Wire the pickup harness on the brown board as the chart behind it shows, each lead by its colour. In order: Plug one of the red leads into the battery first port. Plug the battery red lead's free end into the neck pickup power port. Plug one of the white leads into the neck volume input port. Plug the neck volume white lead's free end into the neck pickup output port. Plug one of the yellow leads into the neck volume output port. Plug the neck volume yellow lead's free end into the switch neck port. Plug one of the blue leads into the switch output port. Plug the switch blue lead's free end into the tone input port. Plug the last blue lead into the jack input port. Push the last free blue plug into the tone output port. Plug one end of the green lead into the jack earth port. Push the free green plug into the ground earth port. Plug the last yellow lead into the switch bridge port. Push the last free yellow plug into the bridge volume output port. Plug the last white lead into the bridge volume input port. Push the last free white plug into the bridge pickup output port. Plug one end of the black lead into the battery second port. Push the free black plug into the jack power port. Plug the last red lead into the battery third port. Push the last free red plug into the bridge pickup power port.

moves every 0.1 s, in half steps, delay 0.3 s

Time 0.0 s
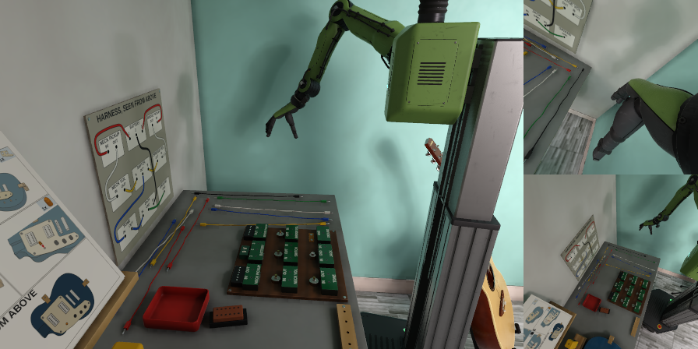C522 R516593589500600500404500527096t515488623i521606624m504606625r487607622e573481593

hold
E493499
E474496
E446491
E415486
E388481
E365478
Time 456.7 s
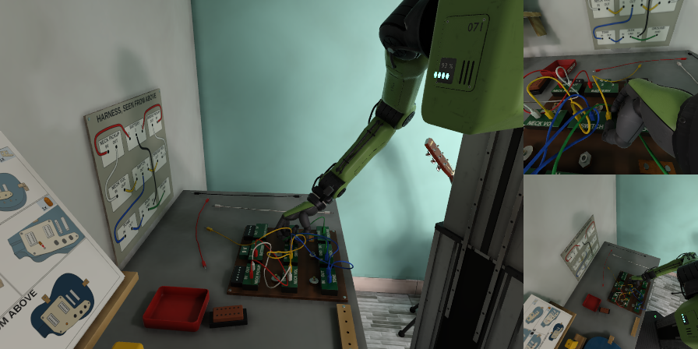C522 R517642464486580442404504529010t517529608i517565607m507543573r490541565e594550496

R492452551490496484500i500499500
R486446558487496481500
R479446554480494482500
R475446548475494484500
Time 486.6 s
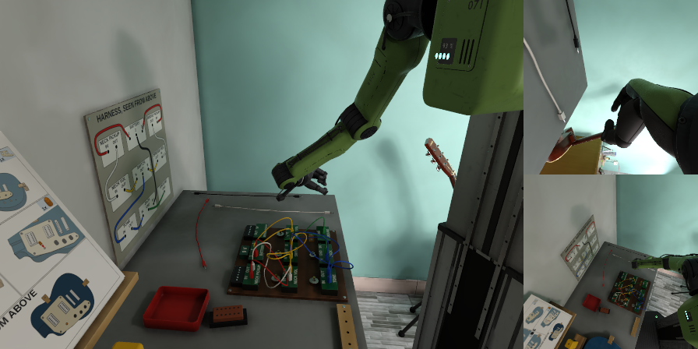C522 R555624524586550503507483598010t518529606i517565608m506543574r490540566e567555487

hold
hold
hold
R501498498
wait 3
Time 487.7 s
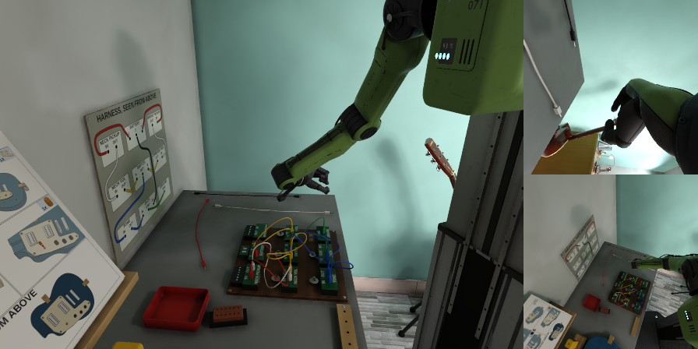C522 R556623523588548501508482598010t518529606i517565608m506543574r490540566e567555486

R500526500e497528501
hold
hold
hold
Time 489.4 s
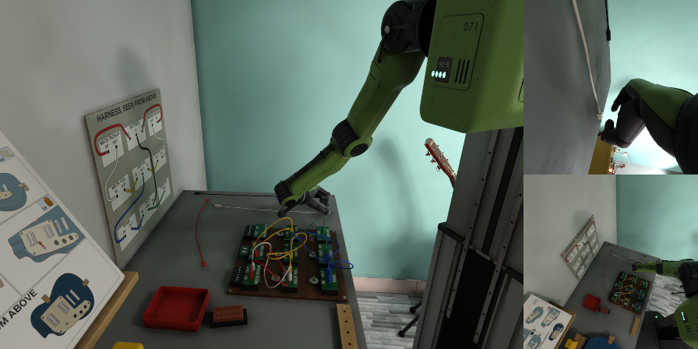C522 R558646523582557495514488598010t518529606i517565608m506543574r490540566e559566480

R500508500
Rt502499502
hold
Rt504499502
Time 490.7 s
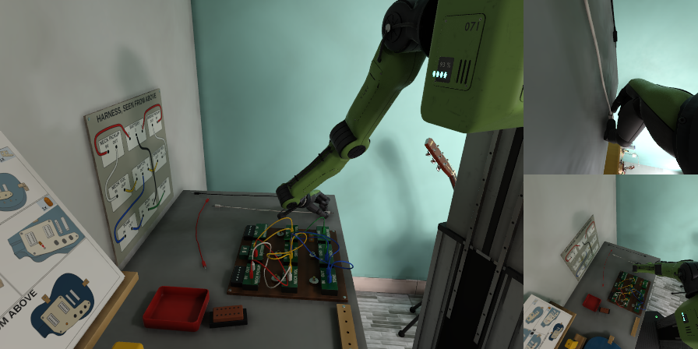C522 R557650523578562495515489598004t515533606i518561608m506543574r490540566e558566478

Ri501494499
Rt501499500i500498499
Rt501501499i500496498m500500499r500500499
Rt502503498i501494497m500500497r500500497
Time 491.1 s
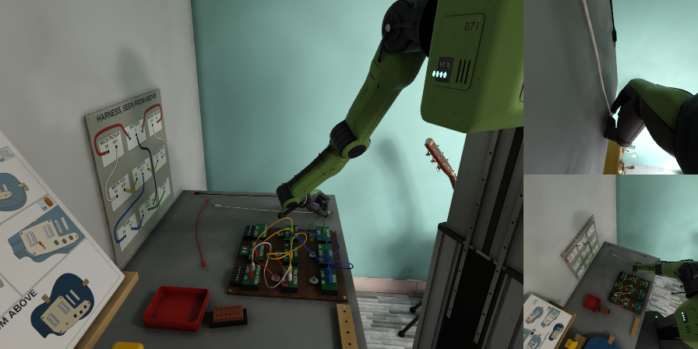C522 R557650524579562495515489598000t516535606i519557609m506543574r490540566e558566479

hold
Rt501504498i501494497m500500497r500500497
Rm500500497r500500497
R502502496
R502496496499500497500m500500497r500500497
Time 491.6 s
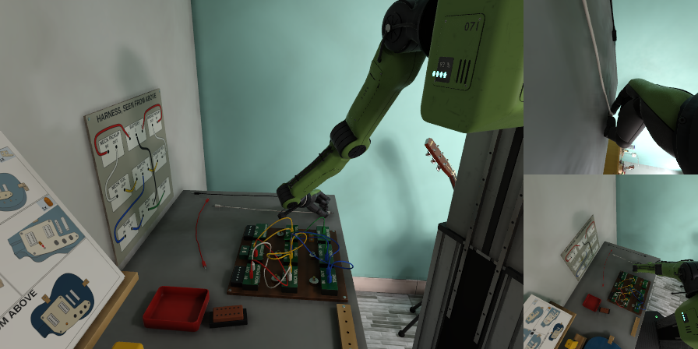C522 R557650524579562495515489598000t517535605i519556608m506543571r490540563e558566479

R502490496500500496500
R500482500499500493500t501504499i501495498m500500497r500501497
R500476500499500491500t501502500i501497499m500500497
R500468500501500487500m500501499r500502500
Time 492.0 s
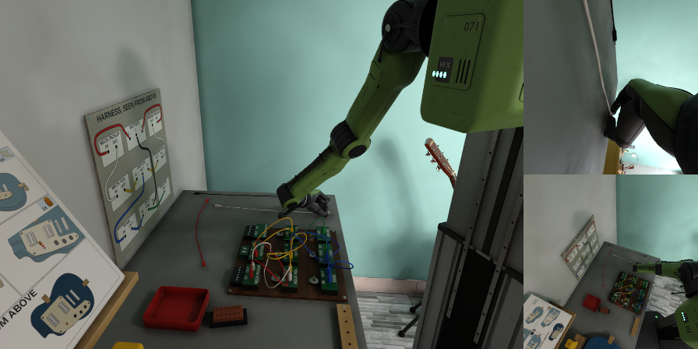C522 R557650523579561495515489598000t517535605i519555608m506544568r490540559e559566479

R500462500500500485500m500501501r500501502
R500462500500500485500i500498499m500500502
R500468500501502487500
R500480500
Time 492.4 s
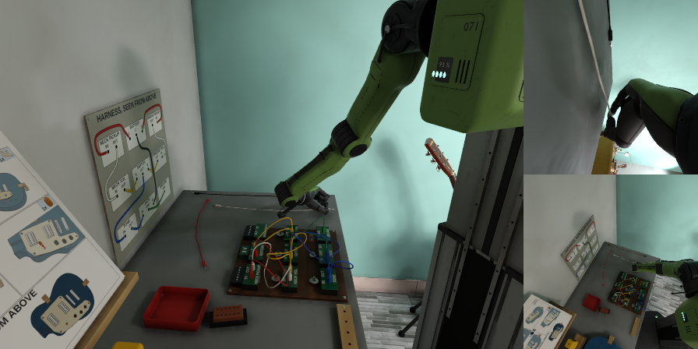C522 R557645523583556495514488598000t517535606i519555608m506544565r490541557e560565480

R501492498499500497500
hold
hold
hold
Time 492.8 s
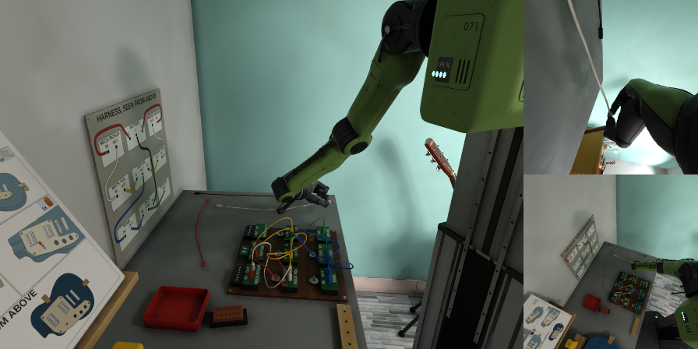C522 R557638523587548494513487598000t517535606i519555608m506544567r490542559e560564482

R500500500
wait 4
R496494500508494507500t500503498i500497498m500500502r500499501
R488488502513490516500t500506497i501494497m500500501
R487484499515486521500t501509495i502491494m500501499r500500499
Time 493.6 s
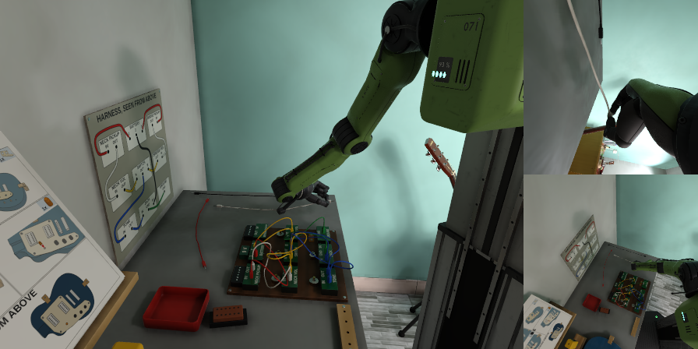C522 R558638523588548494513487598000t517535606i519555608m506544567r490542559e560564482

R484482496515484528500m500500497r500501498
R486484492512484529500t502511495i502489494m500500497r500501497
R487486490508484529500t502513494i502487493m500500497
R487486488505482530500t502512494i502488493m500501498r500501498
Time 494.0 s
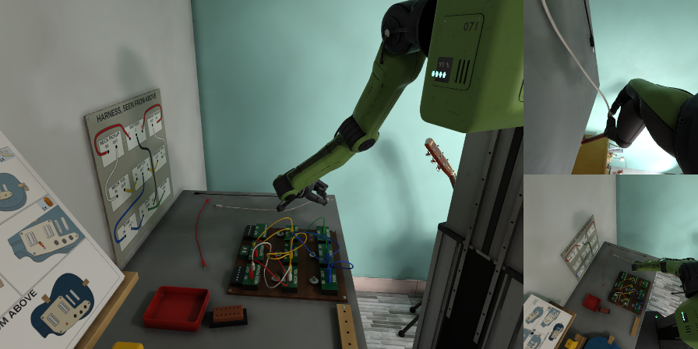C522 R555636524582557504508481598000t517535606i519555608m506544567r490541560e568563486

R486488486501482529500t501511494i502489493
R487488484496480526500t502510495i502490494
R487490484492476525500t501510495
R488490482489474521500
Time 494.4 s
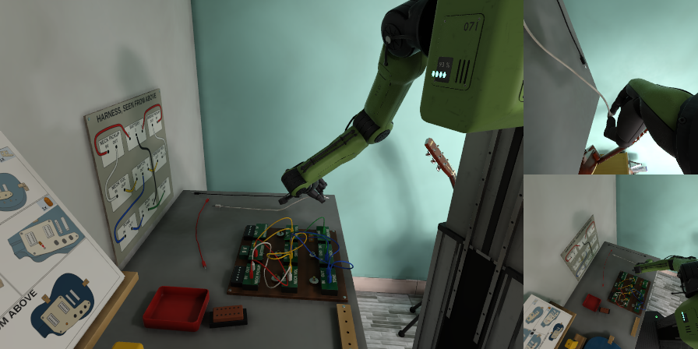C522 R551633522565574519500475597000t517535606i519555609m506544563r490542557e579558492

R487492479487474516500
R487492479484472513500
R489492480484470513500
R489492480483470510500
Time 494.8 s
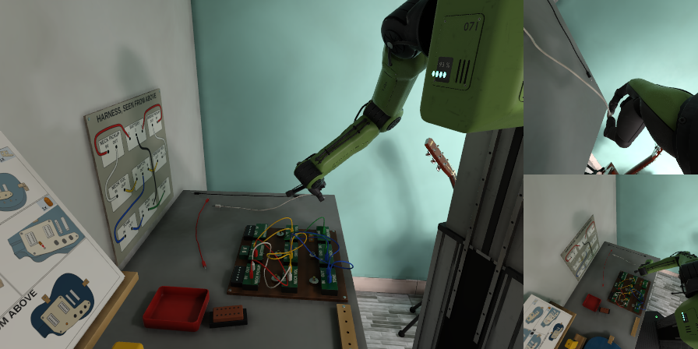C522 R548631519546585524488479597000t517536606i522554609m506545563r490543556e587551498

R487494479484470507500
R486494481483470504500
R485492483483468504500
R485492483484468502500
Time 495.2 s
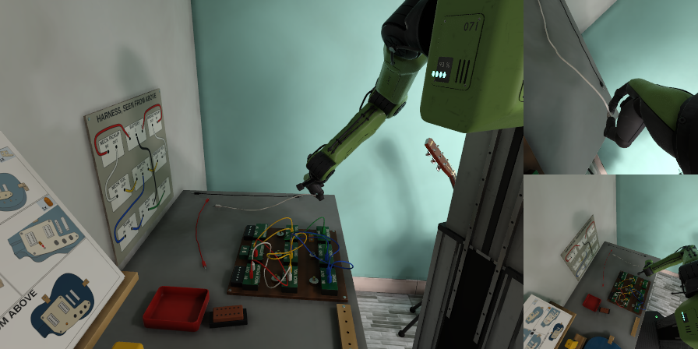C522 R544629515533592522467489594000t517536606i522554609m506545563r490543556e591542505

R486494481484468502500
R484496481484468502500
R483496482485470500500
R482498482483468500500t502510495
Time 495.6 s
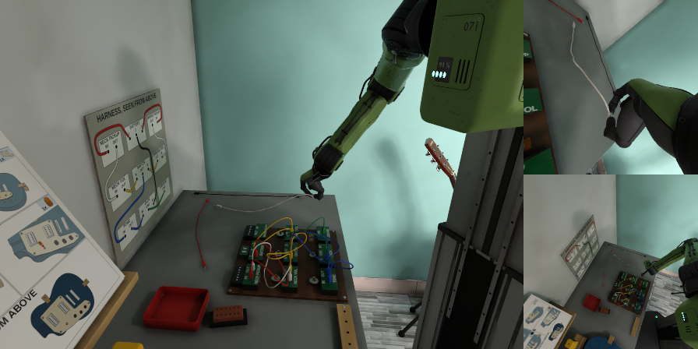C522 R541628511525595518446499584000t517536606i522554609m506545563r490543556e590533510

R482500482483468500500
R480502481480470501500
R480504481478472500500
R478506480478474502500
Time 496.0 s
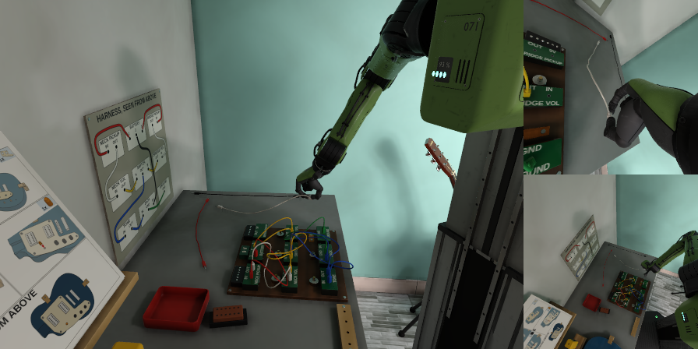C522 R537627507521597512427508568000t517536606i522554609m506545563r490543556e585524515

R476508479475476503500
R476508479473476502500
R478506480472478504500t502511494i499489493
R480504481470482505500
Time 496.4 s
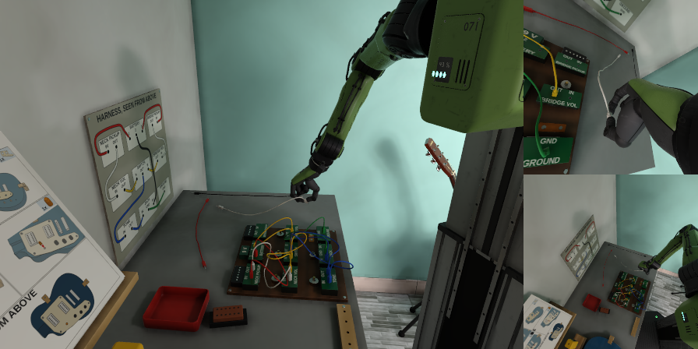C522 R532628502520598501414517548000t517536606i522554609m506545563r490543556e578517518

R482502480467484506500t503511494
R482500482467488508500t503510495i500490494
R483496482468490509500
R487492484468492511500i500490494
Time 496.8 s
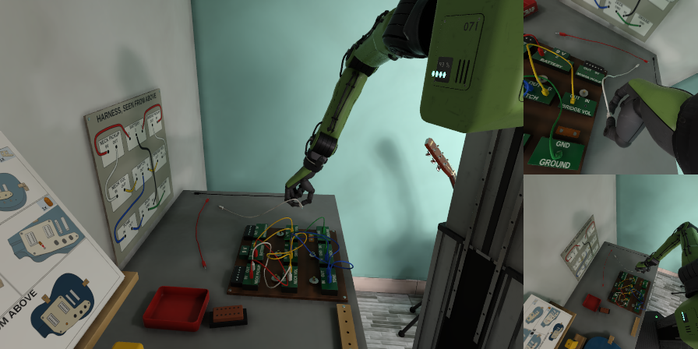C522 R527629497518597483407523529000t517536606i521554609m506545563r490543556e574515519

R486490486467492512500i502491494
R486488488466494514500
R488486487468498515500
R490486487469498518500
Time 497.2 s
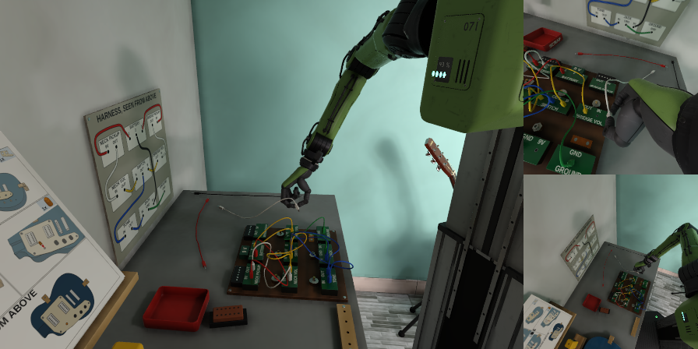C522 R523628492515591461404522515000t519535606i519554609m506545563r490543556e575517518

R490488487471500518500
R493508486484506519500
R497532486498512516500
R503546488505516513500
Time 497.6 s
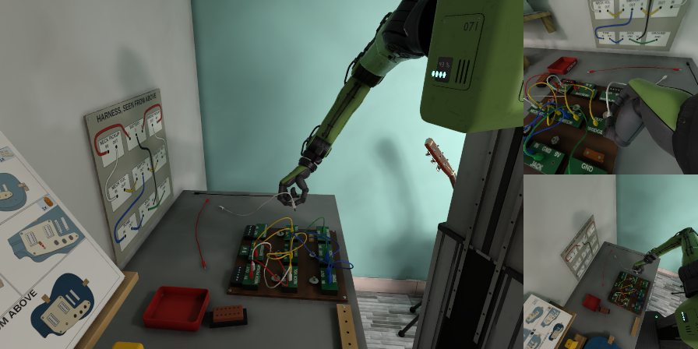C522 R520625489506580440401513508000t519535606i519554608m506545563r490543556e580523516

R503548493509514510500
R502538496508510507500
R501528498505506504500t500510495
R501514498504504502500
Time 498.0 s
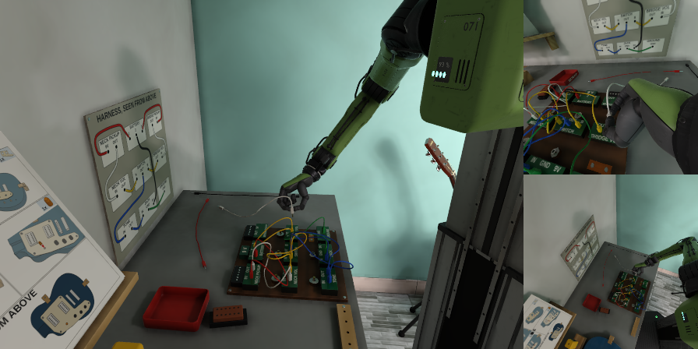C522 R519630486491576436401501515000t519535606i519554608m506545563r490543556e588535510

hold
R500500500
hold
hold
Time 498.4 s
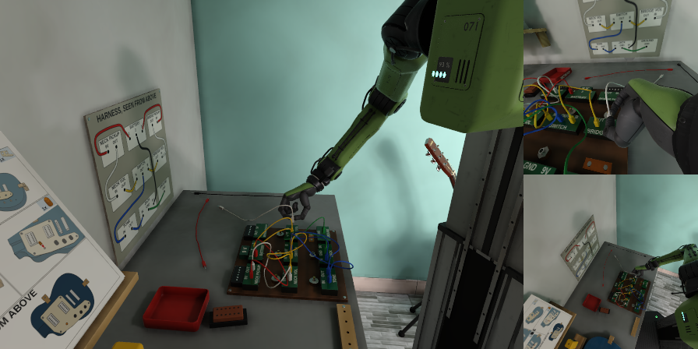C522 R519636486485579440402497520000t518536606i519554608m506545563r490543556e591542505

R498506499497504503500
R498512499495506502500
R500512500497506501500
R500510500499504502500
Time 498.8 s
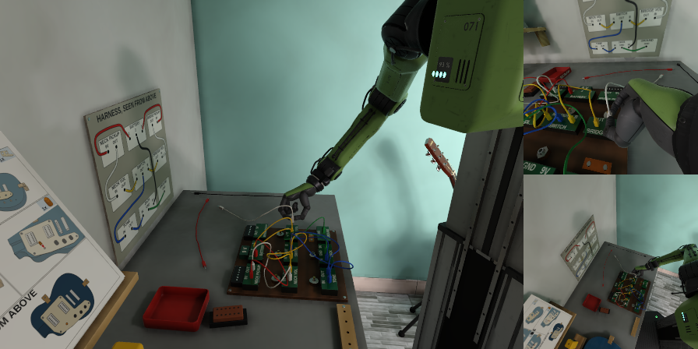C522 R519637486484578439402496521000t518536606i519555608m506545563r490543556e591543504

R500510500500504500500
R500510500500504500500
R501508498500504500500
R501508498t500511494i502489493
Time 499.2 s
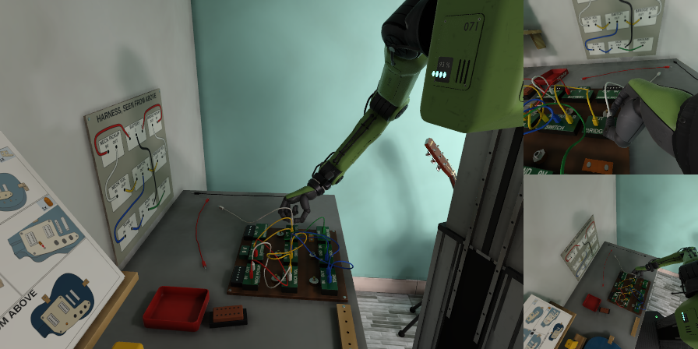C522 R519639486481577439403496525000t518536606i519555608m506545563r490543556e592545502

R500506500500502500500t501513493i503487492
Rt501515491i502485490
Rt501517490i502484488
Rt502519488i504482486
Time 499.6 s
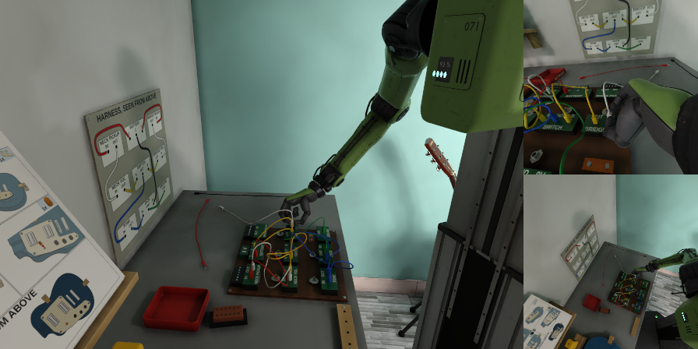C522 R519641486479577439404496527000t518536606i520555608m506545563r490543556e592547501

Rt502521487i504480485
hold
R500504500500502500500t502519488i504482486
R500506500t503521486i505480484
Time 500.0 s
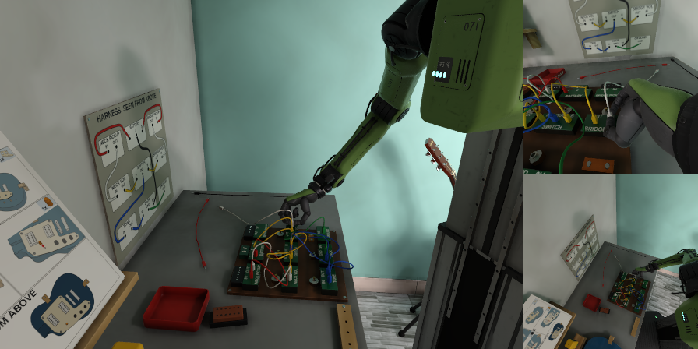C522 R519641486479577439404496528000t517536606i519555609m506545563r490543556e592547501

R499508502500502500500
hold
R500506500t503521487
hold
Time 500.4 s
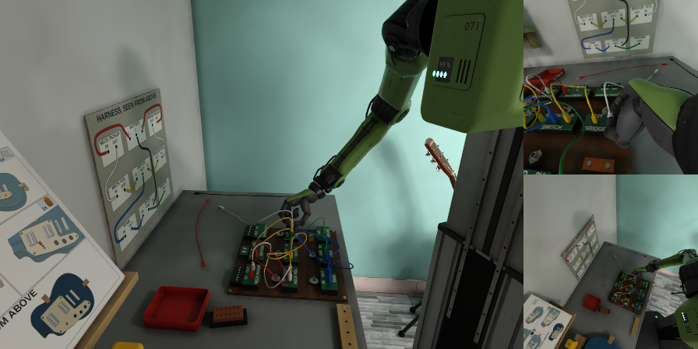C522 R519641485479577439404496528000t517536606i519555609m506545563r490543556e592548500

hold
R499508502501502498500
R499512502501504498500
R500514500500504500500
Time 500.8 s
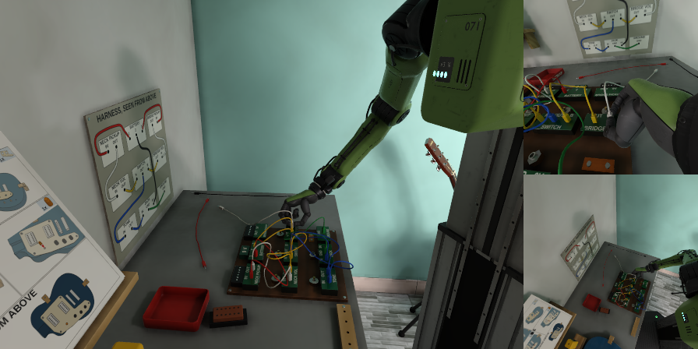C522 R519642486478577440404496529000t517536606i519555609m506545563r490543556e592548500

R499512502500504500500
R499514502
R500514500501504498500
R500514500
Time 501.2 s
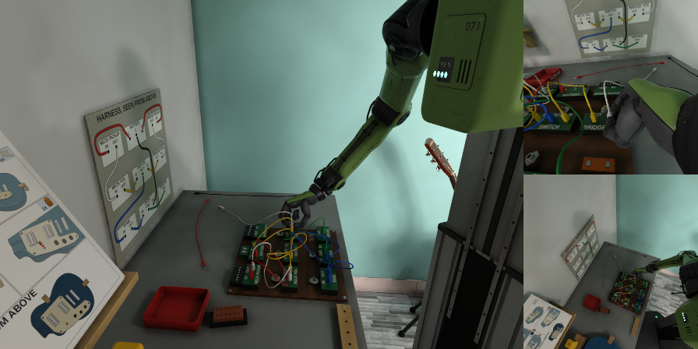C522 R519643486477577440405496531000t518535606i519555608m506545563r490543556e592550498

Ri504481486
hold
hold
R501506498500500500500t500512494i502490494
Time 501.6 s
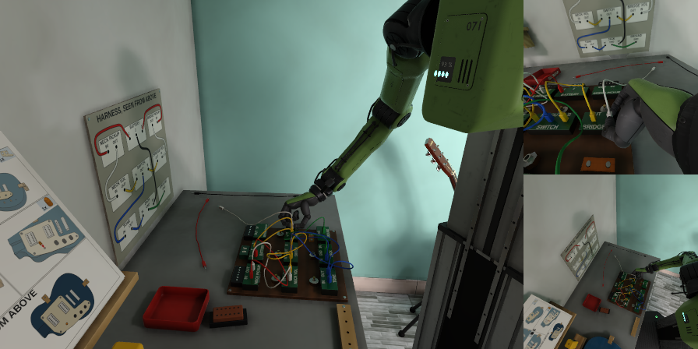C522 R519644486476577440405496532000t519535606i519554607m506545563r490543556e592550498

R501502498t499500500i500499500
R501502498498500499500t500498500i500501500
Rt500499500
R504496502498500499500t500498500i500502500
R506488507497498497500t500497501i500503500
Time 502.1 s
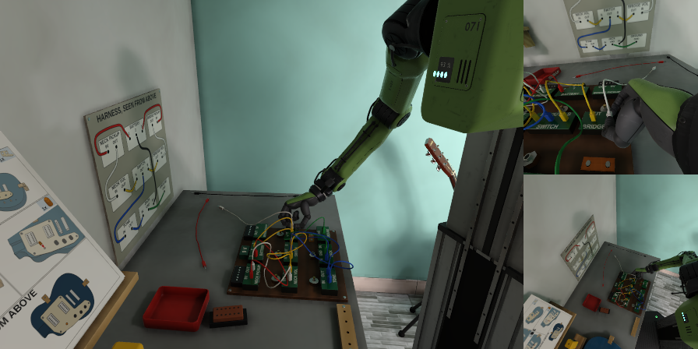C522 R519644486477577440405496532000t520534606i519555607m506545563r490543556e592550498

R507482514495498496500t499493501i499509500m500499504r500498504
R507478520493498495500t499497500m500500506r500497506
R505472530494498493500t498500500i499505500m500500506r500498507
R505466536492496493500m500500506r500499506
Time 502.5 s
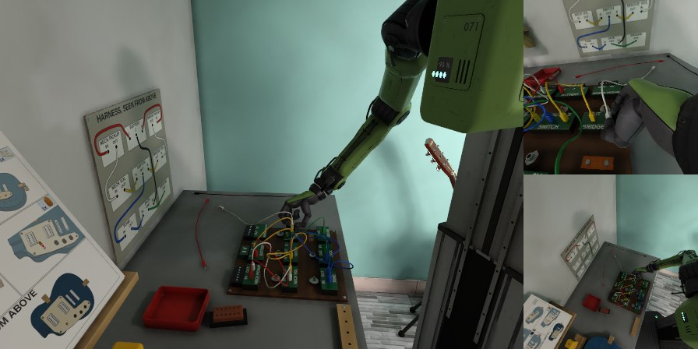C522 R520642487479576438405499531007t519530606i519560607m506544564r490542557e592548500

R500458543490496494500m500499505
R496452552488496493500
R490446556486496492500m500500502
R483440558483496493500
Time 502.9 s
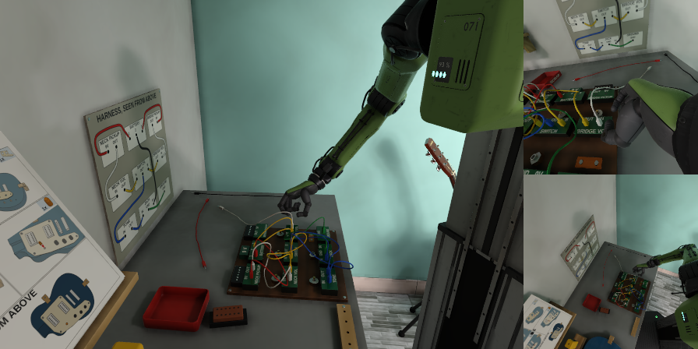C522 R521636494483573434404505529010t518529606i518565607m506544571r490540565e590542505

R478436554482496497500r500500501
R479442546484496498500
R488464525
hold
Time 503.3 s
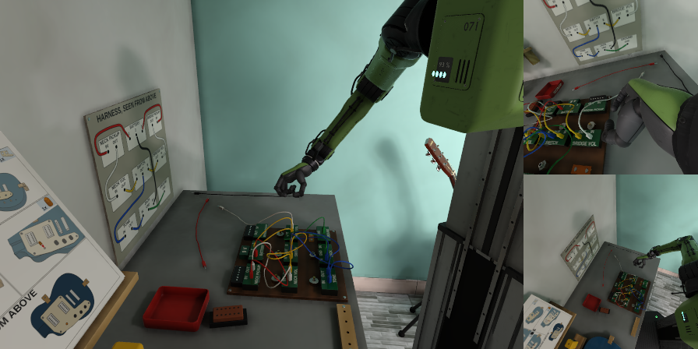C522 R518621507490565424404513524009t517530606i518565607m506544574r490540566e580531513

R501498498
hold
B500500498
B500500489
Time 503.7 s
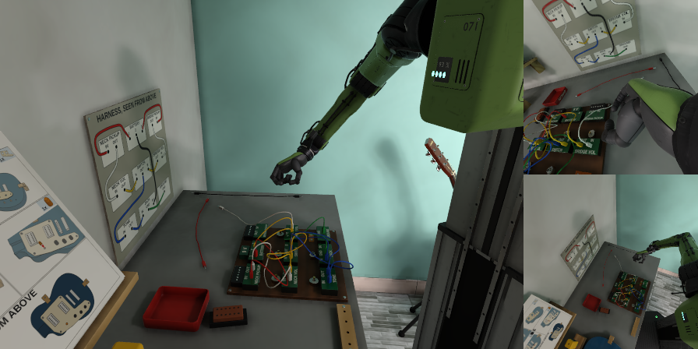C522 R516617511491562422404515523009t517530606i518565607m506544574r490540566e578529514

B500500474
R504500501 B500500464
B500500466
B500500480
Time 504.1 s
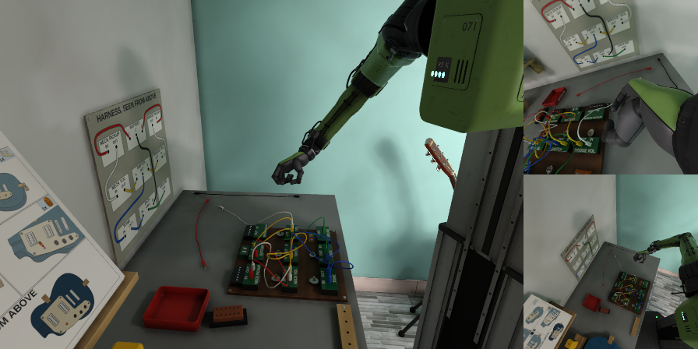C522 R518617512490562422404515525009t517530606i518565607m506544574r490540566e579529514

R497498497
R495498496500500500500
hold
hold
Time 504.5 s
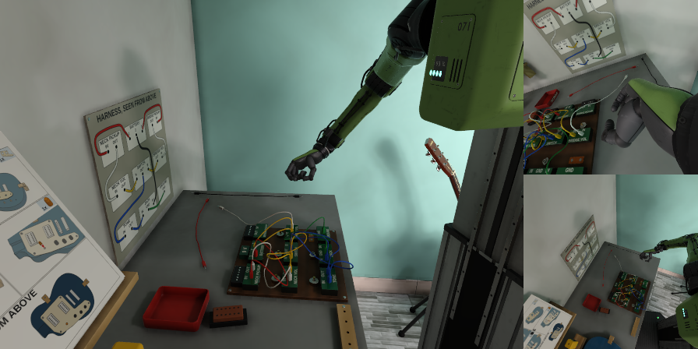C522 R529617519483562423407515533009t517530606i518565607m506544574r490540566e590530516

hold
R484488504507492506500
R464476508514484510500
R451468511519480514500
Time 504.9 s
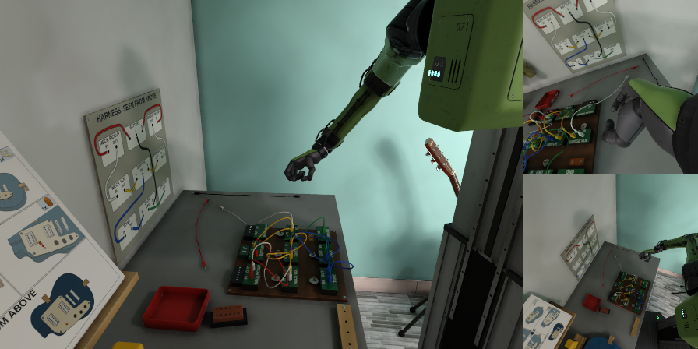C522 R528616519483562423407515532009t517530606i518565607m506544574r490540566e589530516

R447466509521478514500
R447462509523476515500
R449462510522476517500
R447462509522478517500
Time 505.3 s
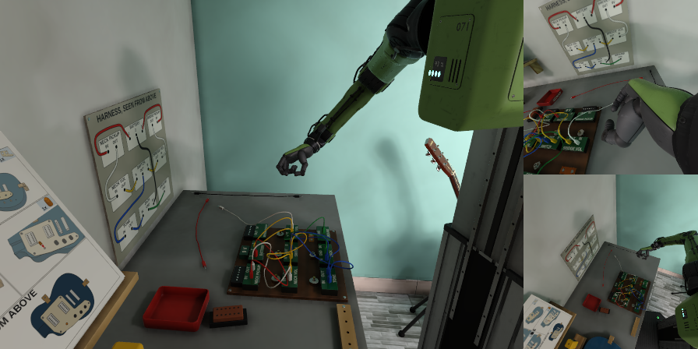C522 R520611521487569428402504522009t517530606i518565607m506544574r490540566e585527517

R447462511524480518500
R447460509524478518500
R449460510525478516500
R449460510525480516500
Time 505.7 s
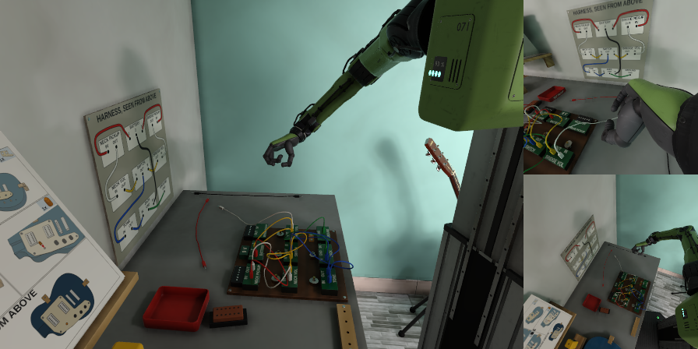C522 R507602524489580441401488501009t517530606i518565607m506544574r490540566e576520520

R450458508524480518500
R452458509524480518500
R452458509525482516500
R452458509525482516500
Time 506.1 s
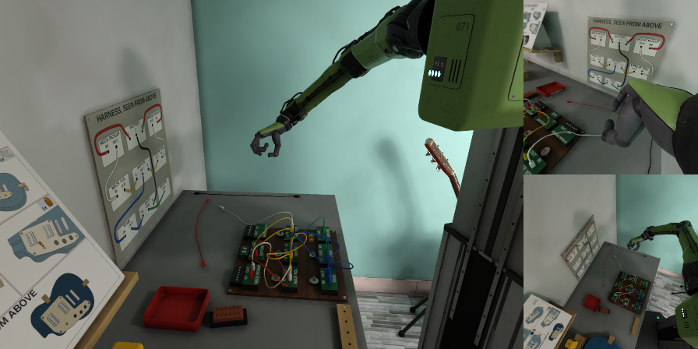C522 R497595527488588453404478484009t517530606i518565607m506544574r490540566e570515521

R452456509527482516500
R452456509527482516500
R452454509527482516500
R454454507527482516500
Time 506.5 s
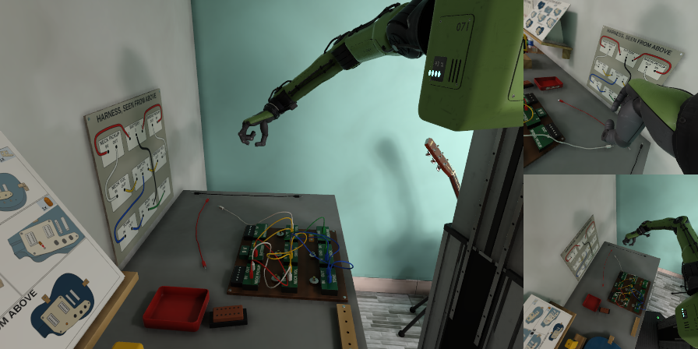C522 R486586529482593469411471466009t517530606i518565607m506544574r490540566e564509522

R454454507527484516500
R454454507528484517500
R456452508528484517500
R456452508529484515500
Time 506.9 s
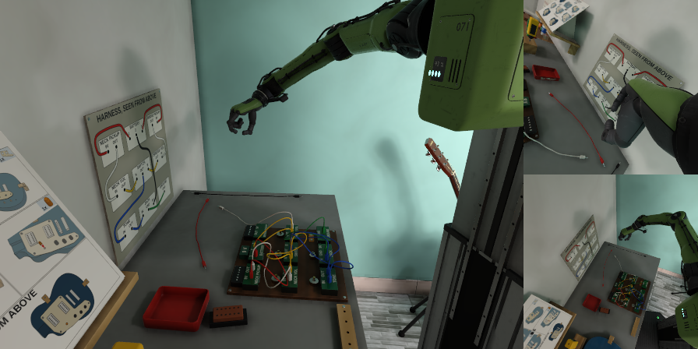C522 R475576532474595485420470448009t517530606i518565607m506544574r490540566e558502521

R456452508529486515500
R458452507527486514500
R463454506525486514500
R467462505521488513500
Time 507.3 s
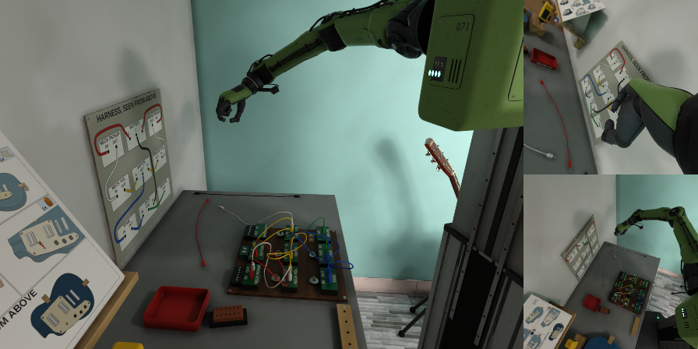C522 R463564535462592504432475431009t517530606i518565607m506544574r490540566e551494520

R474470503518492509500
R487482502511496505500
hold
hold
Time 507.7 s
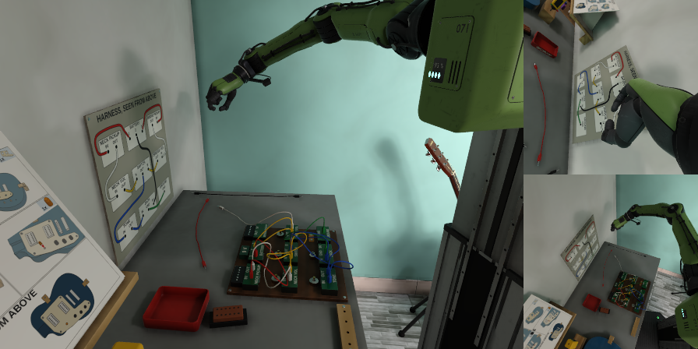C522 R456556536454588514440481422009t517530606i518565607m506544574r490540566e549490519

hold
hold
hold
hold
R501500498
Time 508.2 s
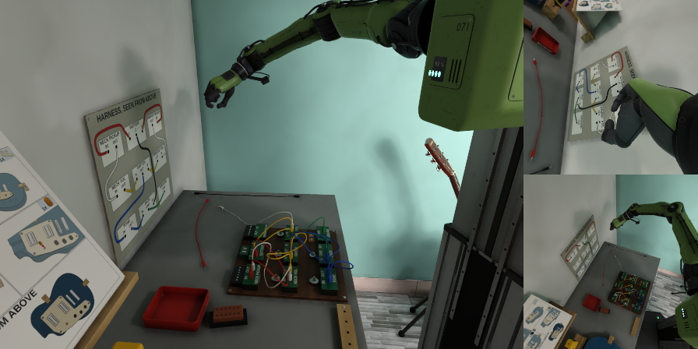C522 R455554537453586517442483421009t517530606i518565607m506544574r490540566e548488518

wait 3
R501504498
R501512498e500512500
R500520500e500522500
R498528499e500530500
R498534499e500536500
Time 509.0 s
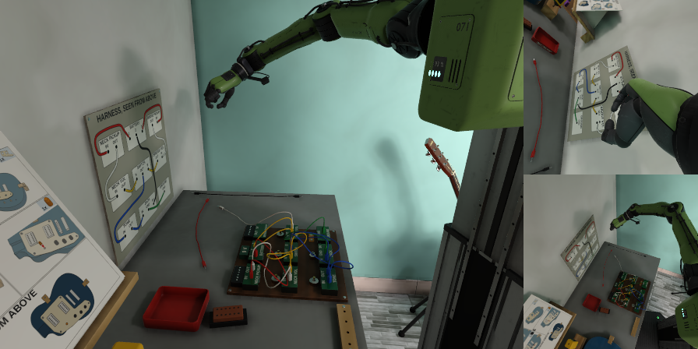C522 R455555536453586517441483421009t517530606i518565607m506544574r490540566e548488518

R500542500e502542501
R500550500e502546501
R500552500e502548501
R498548499e502546501
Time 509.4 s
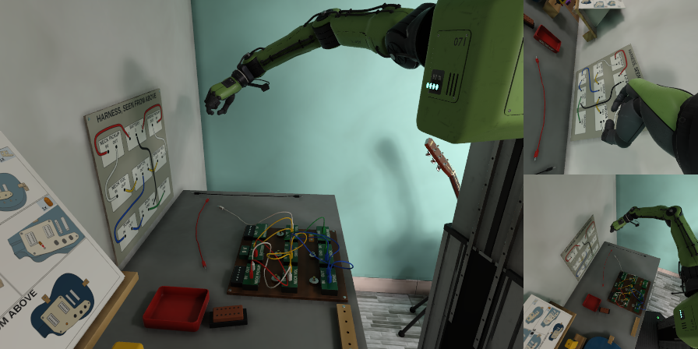C522 R455561536453586517441483421009t517530606i518565607m506544574r490540566e548495518

R498546499e502544501
R498546499e502544501
R498546499e502544501
R498544501e500544500
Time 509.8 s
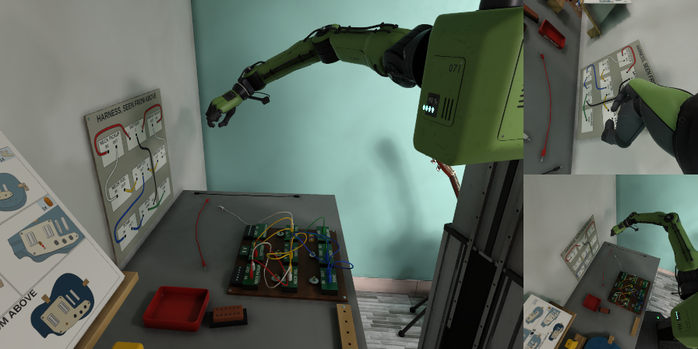C522 R455572536452586517441483421009t517530606i518565607m506544574r490540566e548505518

R498544501e500544500
R498544501e500544500
R498546499e502544501
R498546499e502544501
